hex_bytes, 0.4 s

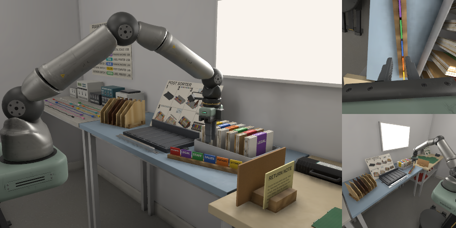R 147 320 1059, 0 100 0, 54 0 84, 27. Base. Camera 1238, 0 21 98, 100 0 0

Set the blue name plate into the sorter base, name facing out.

83385EAEC7FD7FE81CC13800800800
